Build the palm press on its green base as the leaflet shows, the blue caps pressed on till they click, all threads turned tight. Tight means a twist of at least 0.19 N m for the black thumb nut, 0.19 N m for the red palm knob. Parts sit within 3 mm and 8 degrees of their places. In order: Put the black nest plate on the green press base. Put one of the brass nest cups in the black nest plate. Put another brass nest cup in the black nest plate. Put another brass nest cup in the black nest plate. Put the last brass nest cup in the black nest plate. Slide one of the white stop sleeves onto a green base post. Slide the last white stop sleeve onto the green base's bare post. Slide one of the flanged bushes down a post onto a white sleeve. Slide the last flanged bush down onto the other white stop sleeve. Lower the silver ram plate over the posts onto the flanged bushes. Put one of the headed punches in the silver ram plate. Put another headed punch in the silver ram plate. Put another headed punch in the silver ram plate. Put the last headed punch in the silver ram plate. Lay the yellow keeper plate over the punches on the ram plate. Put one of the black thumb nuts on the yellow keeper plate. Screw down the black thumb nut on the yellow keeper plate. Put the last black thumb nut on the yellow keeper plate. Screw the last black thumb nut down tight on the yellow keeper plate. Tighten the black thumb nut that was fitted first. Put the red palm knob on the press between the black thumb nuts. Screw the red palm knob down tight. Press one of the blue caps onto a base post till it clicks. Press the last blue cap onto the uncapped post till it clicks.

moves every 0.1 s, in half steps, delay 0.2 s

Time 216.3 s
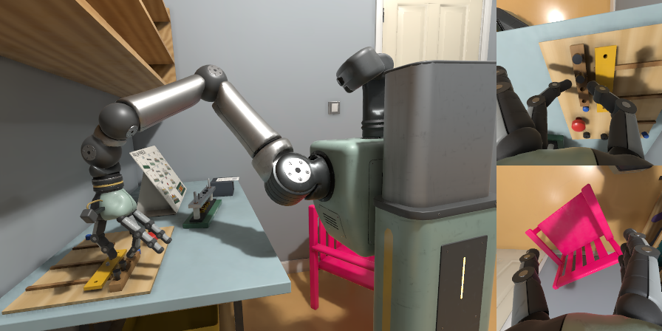C509 R656551544500600500404500472126t500425645i523574647m500574647r477574647e681472473 L423569381504600500400504507023t500522645i523398629m500481647r477398630e474470429

L502516498
L502510498
hold
hold
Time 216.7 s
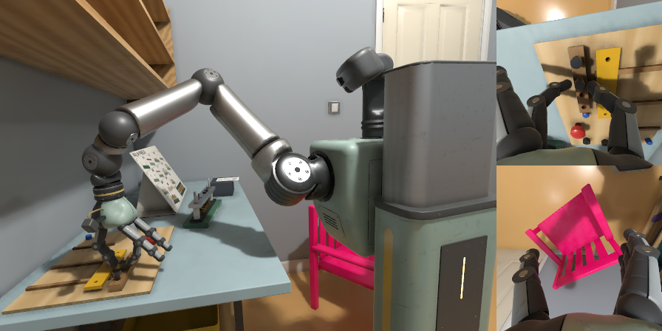C509 R656551544500600500404500472126t500425645i523574647m500574647r477574647e681472473 L423573380505600500400505507023t500522645i523398629m500481647r477398630e472472429

hold
Lt500497500m500504499
Lt500495500m500506499
Lm500506500
Lt500495500m500505500
Lt500495500m500504500
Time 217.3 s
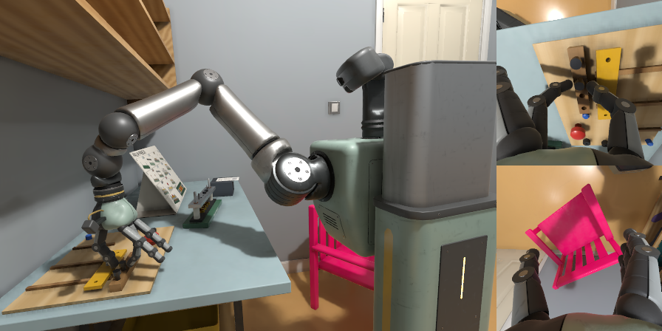C509 R656551544500600500404500472126t500425645i523574647m500574647r477574647e681472473 L423573380505600500400505507017t500519645i523398629m500484646r477398630e472472429

Lt500499500m500501500
Lt500497499i500502502m500506498r500501501
Li500506505m500508497r500504504
Lt500496499m500509497r500506505
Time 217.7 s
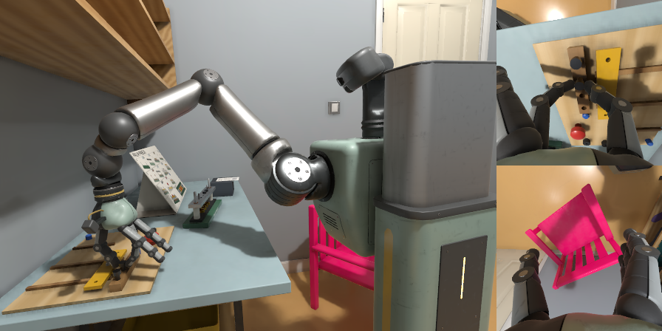C509 R656551544500600500404500472126t500425645i523574647m500574647r477574647e681472473 L423573380505600500400505507013t500517645i523398629m500486647r477398630e472472429

Lt500495498i500506505r500506505
Li500506505r500505504
Li500506504r500505504
Li500503502
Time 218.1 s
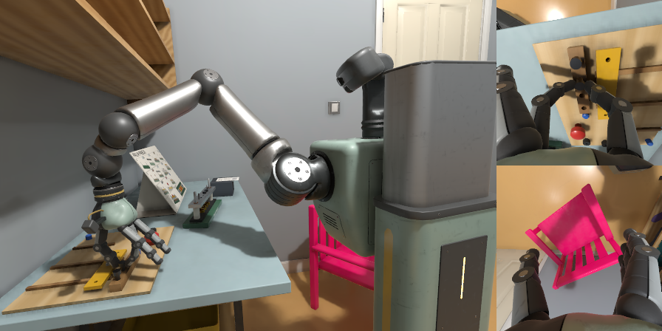C509 R656551544500600500404500472126t500425645i523574647m500574647r477574647e681472473 L423573380505600500400505507012t500517645i523404635m500487647r477403634e472472429

L502492500
L502478500i500502501r500500499
L502466508
L501460524i500503502r500499499
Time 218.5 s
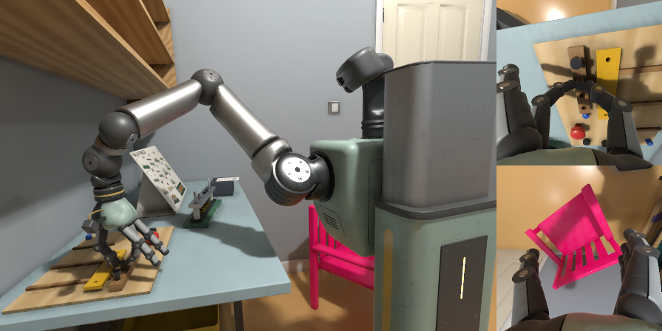C509 R656551544500600500404500472126t500425645i523574647m500574647r477574647e681472473 L423572381505600500400505507011t500516645i523408638m500487647r477407637e473471429

L500460549i500504502r500505503
L499464572
L500468586
L498468597
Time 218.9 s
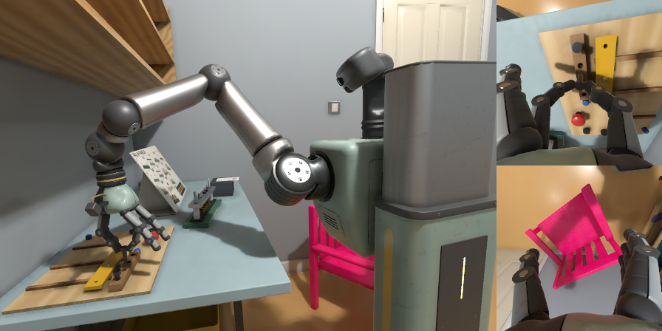C509 R656551544500600500404500472126t500425645i523574647m500574647r477574647e681472473 L423564388504600500400504507011t500516645i523412640m500487647r477409638e481467433

L501472600502500500500
L503474602
L509476600e544486513
L513478599e541488512
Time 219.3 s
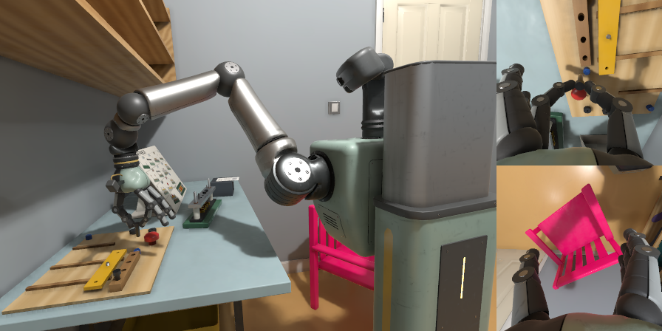C509 R656551544500600500404500472126t500425645i523574647m500574647r477574647e681472473 L423557410504600500400505507011t500516645i523414641m500487647r477413640e491465439

L519480600e539492512
L523484599e537494512
L527484597
L533486595
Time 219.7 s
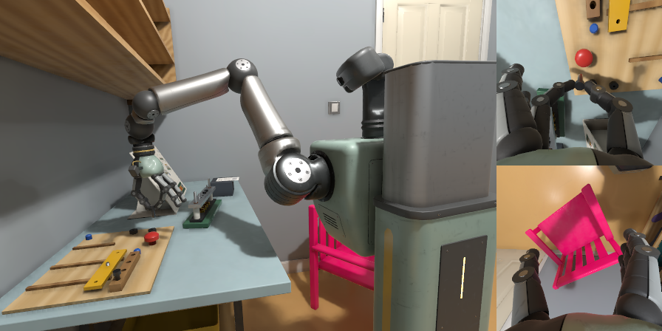C509 R656552544500600500404500472126t500425645i523574647m500574647r477574647e681472473 L426553432504600500400505507011t500516645i523414641m500487647r477413640e500463442

L540488594
L545490595
L547492588
L551494585
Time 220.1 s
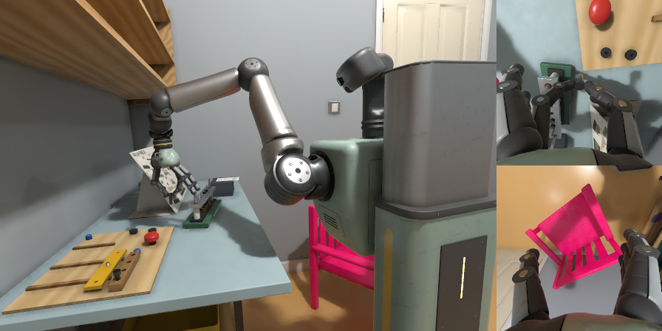C509 R656551544500600500404500472126t500425645i523574647m500574647r477574647e681472473 L436550457504600499400504507011t500516645i523414641m500487647r477413640e509462445

L547496578
L543500568
L537502558
L530502545
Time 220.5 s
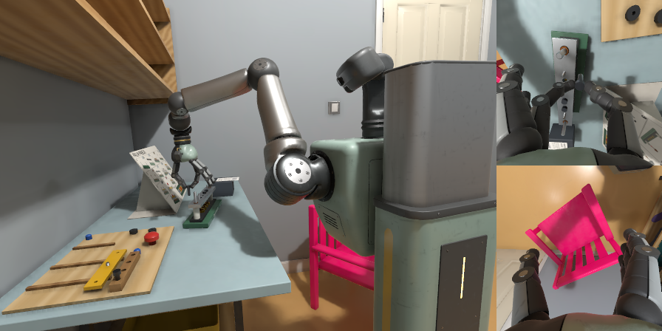C509 R656552544500600500404500472126t500425645i523574647m500574647r477574647e681472473 L445550472504600499400504506011t500516645i523414641m500487647r477413640e515463447

L524502534
L518502525
L509500514
L503500503
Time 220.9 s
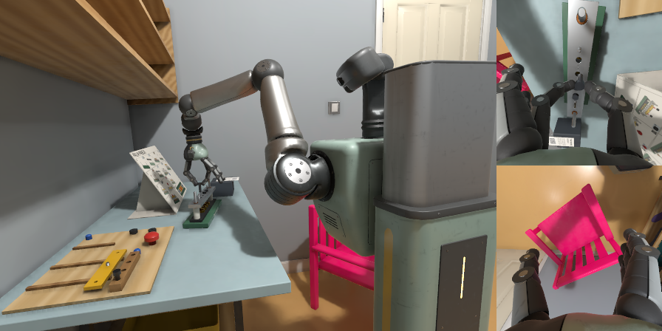C509 R656552544500600500404500472126t500425645i523574647m500574647r477574647e681472473 L451550482504600500400504506011t500516645i523414641m500487647r477413640e518463448

hold
hold
hold
hold
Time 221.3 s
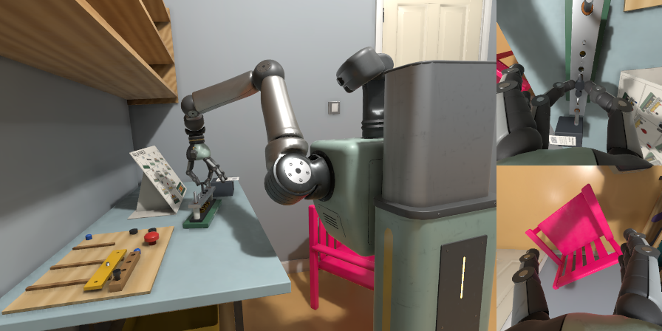C509 R656551544500600500404500472126t500425645i523574647m500574647r477574647e681472473 L452551483504600500400504507011t500516645i523414641m500487647r477413640e518463448

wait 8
L499500494
L498504492498500500500
L498506490
L498506490
L500506492
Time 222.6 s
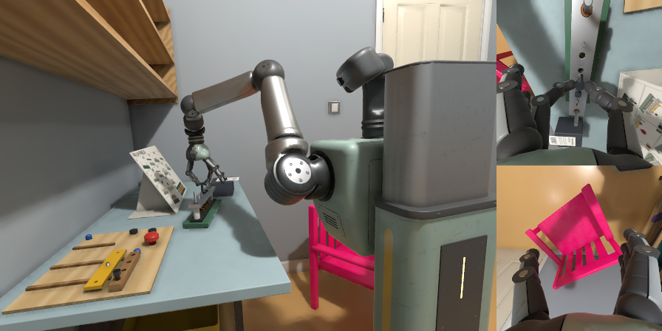C509 R656552544500600500404500472126t500425645i523574647m500574647r477574647e681472473 L452551482504600499400504507011t500516645i523414641m500487647r477413640e518464449

L501506494
L499506496
L500506498e494500499
L500504498
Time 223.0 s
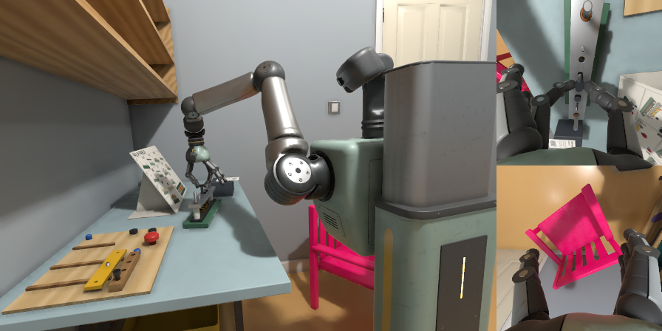C509 R656551544500600500404500472126t500425645i523574647m500574647r477574647e681472473 L452553481504600499400504507011t500516645i523414641m500487647r477413640e518464449

L500504498
L500504498
L500504498
L500504498
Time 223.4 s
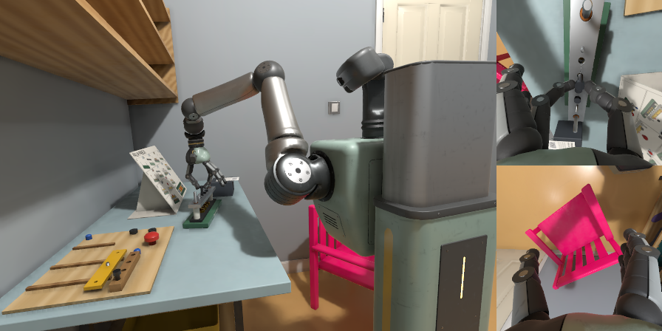C509 R656551544500600500404500472126t500425645i523574647m500574647r477574647e681472473 L452554481504600499400504507011t500516645i523414641m500487647r477413640e518464449

L500506498
L500506498
L500508498
L499508496
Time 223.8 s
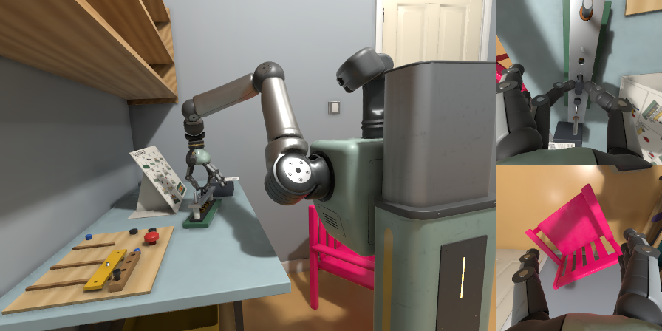C509 R656551544500600500404500472126t500425645i523574647m500574647r477574647e681472473 L452555482504600499400504507011t500516645i523414641m500487647r477413640e518465450

L499508496
L500510498
L500510498
L500508498
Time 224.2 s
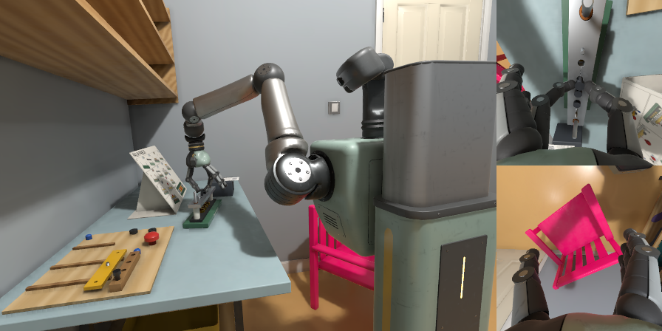C509 R656551544500600500404500472126t500425645i523574647m500574647r477574647e681472473 L452557481504600499400504507011t500516645i523414641m500487647r477413640e518466451

L500506498
hold
hold
L500500498t500496499
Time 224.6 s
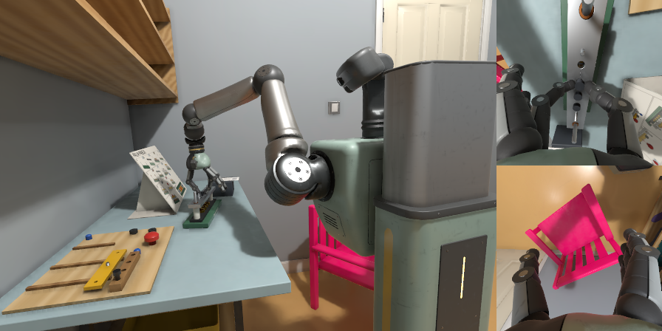C509 R656552544500600500404500472126t500425645i523574647m500574647r477574647e681472473 L452559481504600499400504507011t500516645i523414641m500487647r477413640e518466452

L500500498500502500500t500498500m500503499
Lt500501500m500499500
L502498498500502500500
hold
Lt500501500m500499500
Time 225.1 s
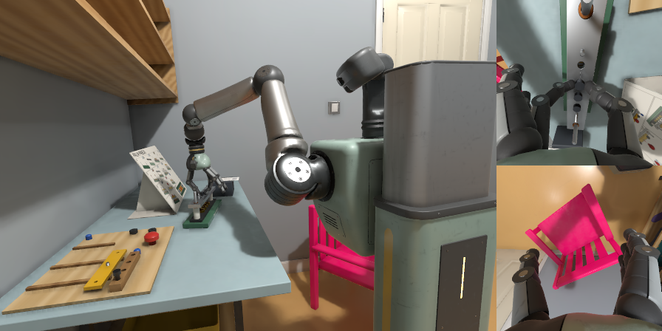C509 R656551544500600500404500472126t500425645i523574647m500574647r477574647e681472473 L452560481504600499400504508013t500517645i523414641m500486647r477413640e518466452

Lt500502500
Lt500505500i500498499m500495500r500498499
Lt500504500i500491494r500492495
Li500489493r500489492
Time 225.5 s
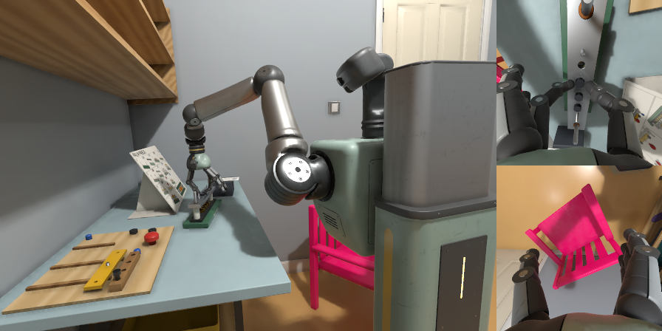C509 R656552544500600500404500472126t500425645i523574647m500574647r477574647e681472473 L452559481504600499400504508016t500518645i523414641m500485647r477413640e518466452

Li500489492r500489492
L496490493i500492494r500492494
L494478481500498500500i500494495r500495496
L491464465r500498498
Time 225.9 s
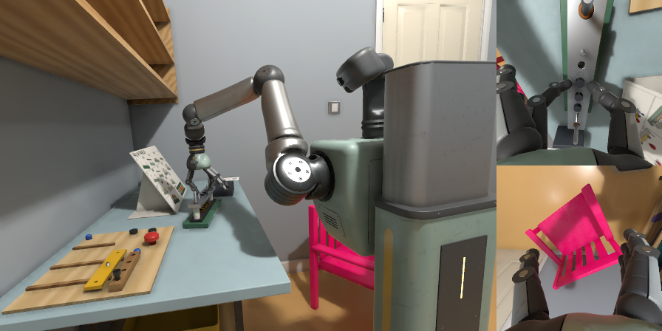C509 R656552544500600500404500472126t500425645i523574647m500574647r477574647e681472473 L452559481504600499400504508024t500522645i523403634m500481647r477401632e518466452

L489456449
L485456430r500499499
L479462412i500499499r500497497
L475472403
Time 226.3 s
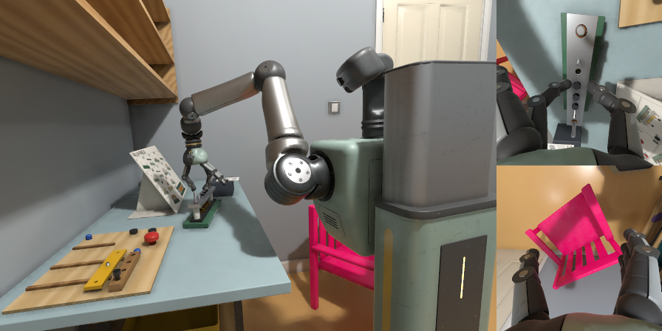C509 R656551544500600500404500472126t500425645i523574647m500574647r477574647e681472473 L450551473504600499400504507024t500522645i523398630m500480647r477400631e519462447

L474484399
L476494397
L476504397500498500500e479496490
L474512397e474498491
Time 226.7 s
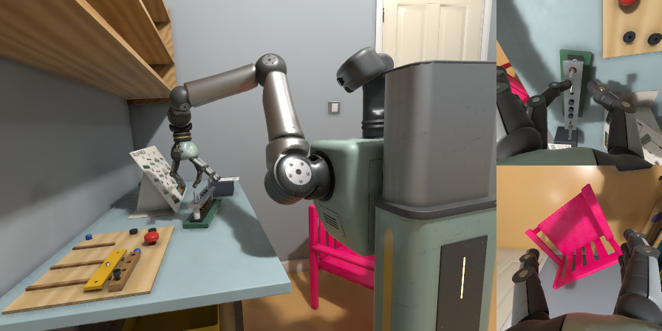C509 R656551544500600500404500472126t500425645i523574647m500574647r477574647e681472473 L444546452504600499400504507024t500522645i523398629m500480647r477399631e518460443

L474516397
L476520397
L476524399
L476526399
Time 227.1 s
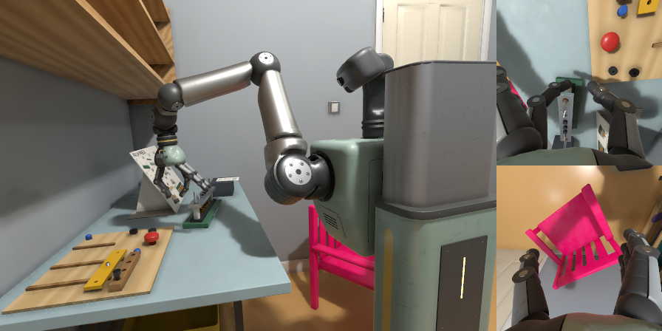C509 R656551544500600500404500472126t500425645i523574647m500574647r477574647e681472473 L439549430504600500400504506024t500522645i523398629m500480647r477399631e511460441

L476528399
L476532399
L477532401
L477530403e436510467
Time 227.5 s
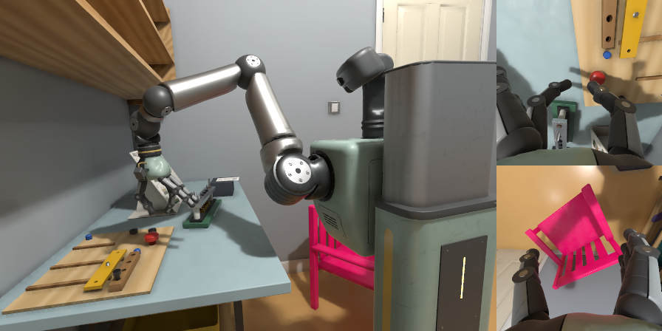C509 R656551544500600500404500472126t500425645i523574647m500574647r477574647e681472473 L434555408505600500400505506024t500522645i523398629m500480647r477399631e497462438

L478530405
L480528414
L482524424
L486518435
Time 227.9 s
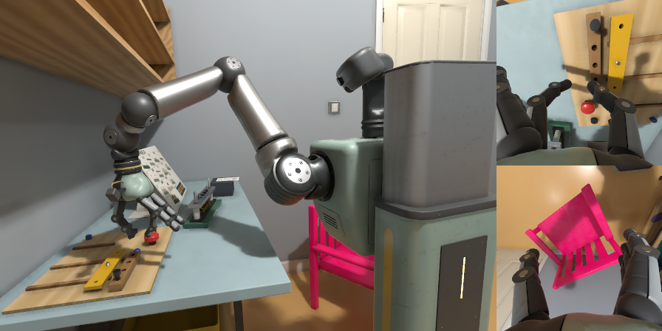C509 R656551544500600500404500472126t500425645i523574647m500574647r477574647e681472473 L428562387505600500400505506024t500522645i523398629m500480647r477399631e483465430

L489512447
L492508461500500500500
L494504473
L499502484
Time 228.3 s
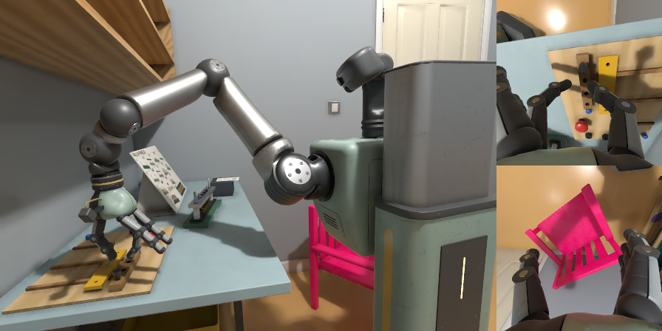C509 R656551544500600500404500472126t500425645i523574647m500574647r477574647e681472473 L425566374505600500400505506024t500522645i523398629m500480647r477399631e475467423

hold
hold
hold
hold
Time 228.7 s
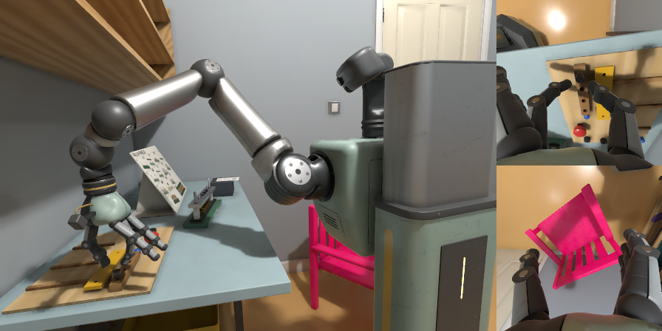C509 R656551544500600500404500472126t500425645i523574647m500574647r477574647e681472473 L424567371505600500400505506024t500522645i523398629m500480647r477399631e474467422

hold
L502498500
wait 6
L502508498
L502518498
L502522498
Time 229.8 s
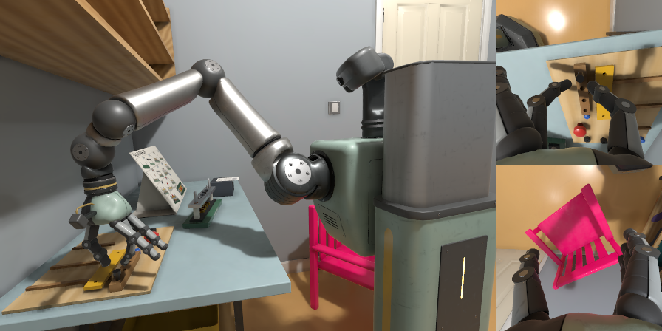C509 R656551544500600500404500472126t500425645i523574647m500574647r477574647e681472473 L424567371505600500400505506024t500522645i523398629m500480647r477399631e474468422

L502522498
L502516500
L500510500
hold
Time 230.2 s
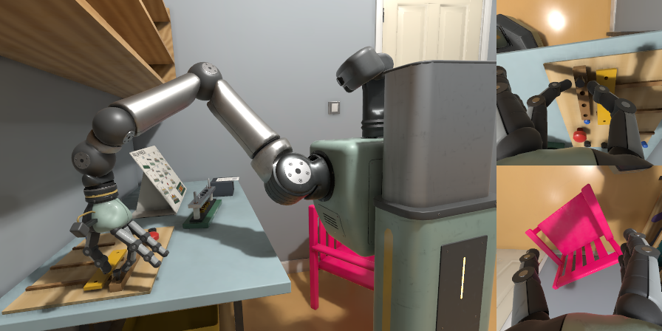C509 R656551544500600500404500472126t500425645i523574647m500574647r477574647e681472473 L425572371505600500400505506024t500522645i523398629m500480647r477399631e471470422

hold
L502500498
hold
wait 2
Lt500496500m500505500r500498498
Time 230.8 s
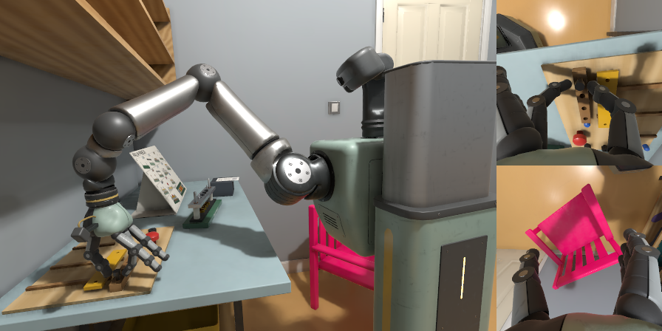C509 R656551544500600500404500472126t500425645i523574647m500574647r477574647e681472473 L424573371505600500400505506024t500522645i523398629m500480647r477399631e471470422

Lt500494500m500506500
Lm500506500
Lt500494500m500505500
Lt500498499m500504498
Lt500496498i500503503m500508496r500499499
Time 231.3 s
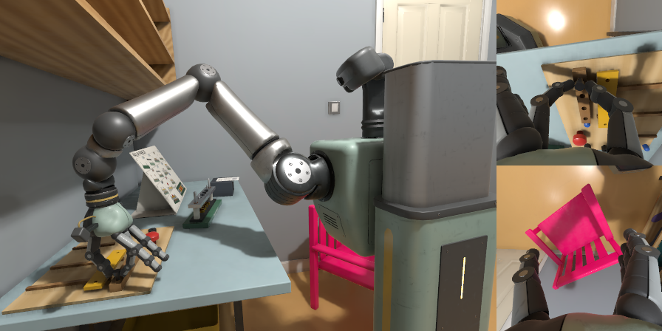C509 R656551544500600500404500472126t500425645i523574647m500574647r477574647e681472473 L424573371505600500400505506013t500517645i523398629m500486648r477400632e471470422

Li500505504r500502502
Lt500495498i500506505r500503503
Li500506505m500507498r500504503
Li500506505
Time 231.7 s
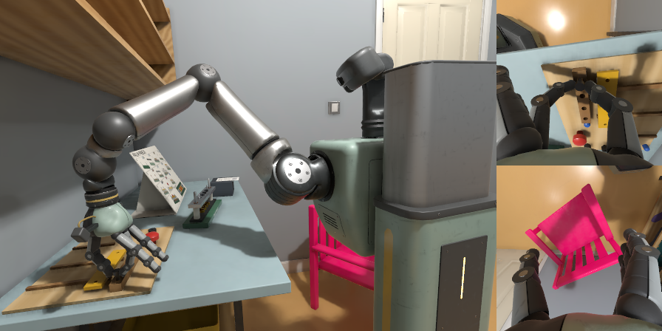C509 R656551544500600500404500472126t500425645i523574647m500574647r477574647e681472473 L424573371505600500400505506012t500517645i523402633m500487646r477402634e471470422

Li500507505r500502501
L502490500
L502476500
L502466508i500504502
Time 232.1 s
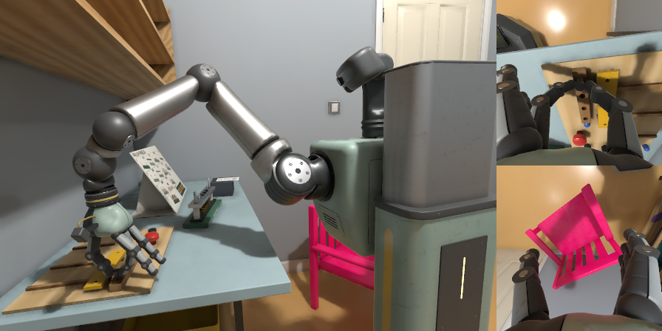C509 R656551544500600500404500472126t500425645i523574647m500574647r477574647e681472473 L425572371505600500400505506012t500517645i523409638m500487647r477410639e471470422

L500464527
L498466549
L497468572
L498466588e552480532
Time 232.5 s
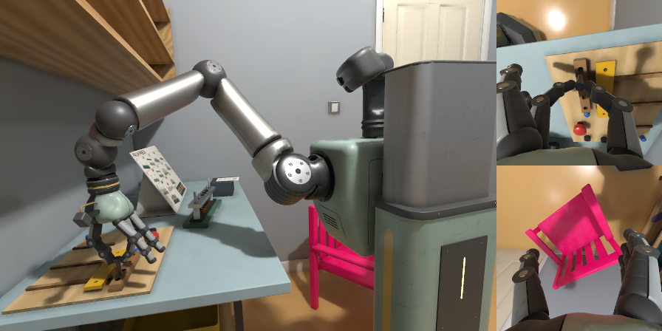C509 R656551544500600500404500472126t500425645i523574647m500574647r477574647e681472473 L424565377505600500400505506012t500517645i523413640m500487647r477411640e477467425

L498466597
L499466600
L502468604
L506470605
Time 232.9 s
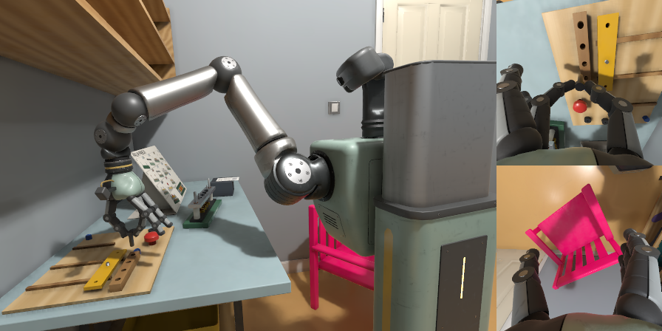C509 R656551544500600500404500472126t500425645i523574647m500574647r477574647e681472473 L424558398505600499400505506012t500517645i523413640m500487647r477411640e488463433

L512472604
L518472604
L523474599
L528476600e544488503
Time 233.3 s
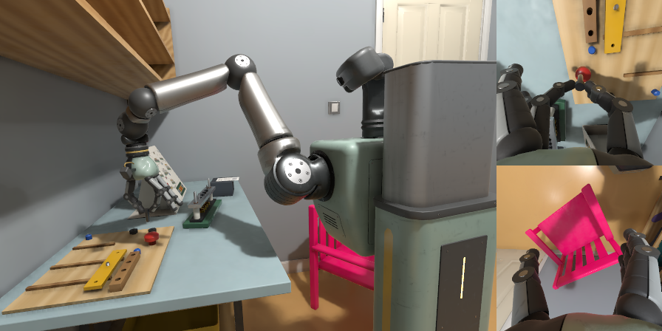C509 R656551544500600500404500472126t500425645i523574647m500574647r477574647e681472473 L426552422505600499400505506012t500517645i523413640m500487647r477411640e499461437

L533478599
L540480600
L546482599
L549484596
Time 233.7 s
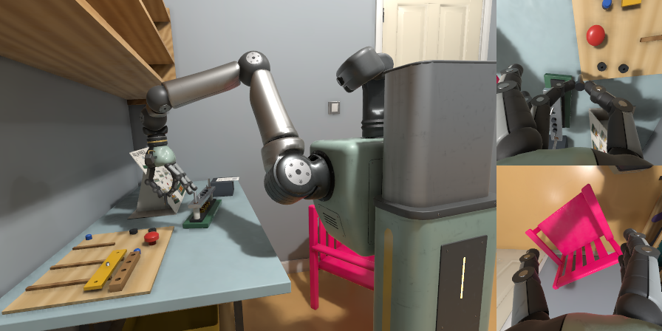C509 R656551544500600500404500472126t500425645i523574647m500574647r477574647e681472473 L434547444504600499400504506012t500517645i523413640m500487647r477411640e508459439

L550488590
L550496581
L544502572
L537510560
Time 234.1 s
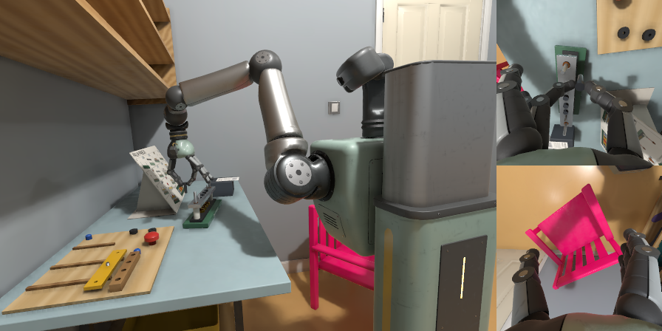C509 R656552544500600500404500472126t500425645i523574647m500574647r477574647e681472473 L445545464504600499400504506012t500517645i523413640m500487647r477411640e516459441

L528518543
L518522529
L509520512
L503514503
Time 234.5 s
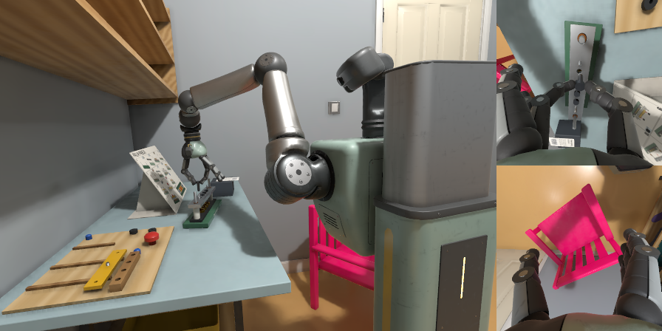C509 R656552544500600500404500472126t500425645i523574647m500574647r477574647e681472473 L451549475504600499400504506012t500517645i523413640m500487647r477411640e519460444

hold
hold
hold
hold
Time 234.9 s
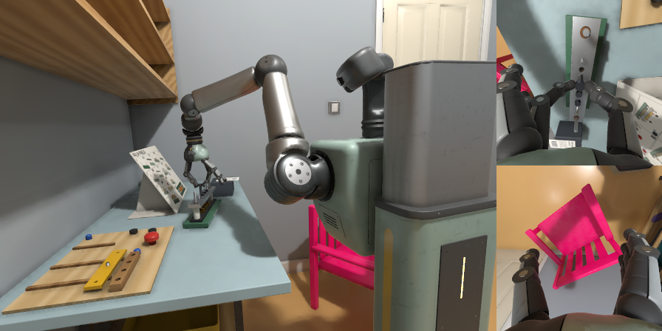C509 R656551544500600500404500472126t500425645i523574647m500574647r477574647e681472473 L452551476505600499400505506012t500517645i523413640m500487647r477411640e519461445

hold
L499500496
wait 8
L499500496
L498504492
L498506490498500502500
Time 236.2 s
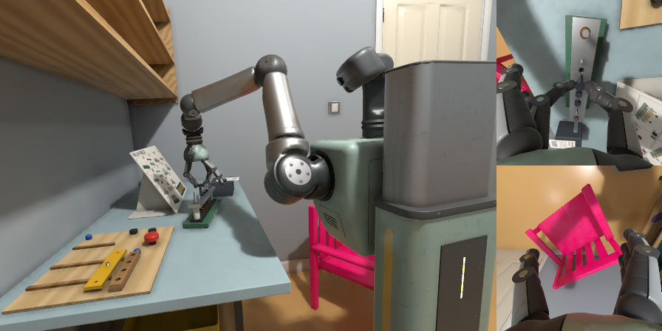C509 R656552544500600500404500472126t500425645i523574647m500574647r477574647e681472473 L452551475505600499400505506012t500517645i523413640m500487647r477411640e519461445

L498506490
L498506492
L499506494
L499506496
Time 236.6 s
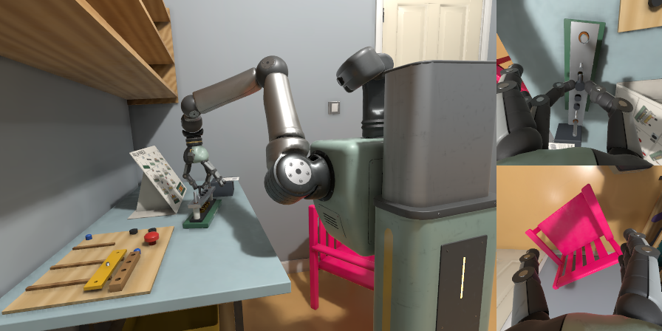C509 R656552544500600500404500472126t500425645i523574647m500574647r477574647e681472473 L451552474504600499400504506012t500517645i523413640m500487647r477411640e520462446

L500504498
L502504498
L502504498
L500504498
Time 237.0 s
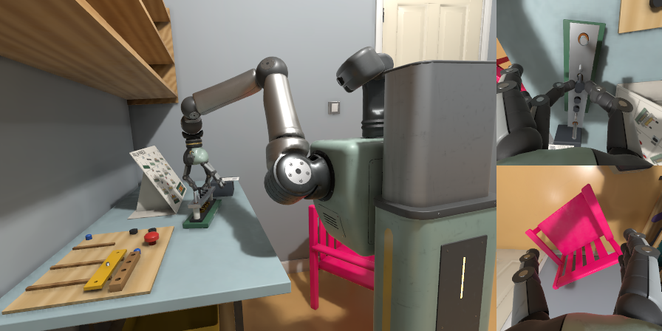C509 R656551544500600500404500472126t500425645i523574647m500574647r477574647e681472473 L451554474504600499400504506012t500517645i523413640m500487647r477411640e520462447

L500504498
L500506498
L500506498
L500506498t500494498i500501501m500506498
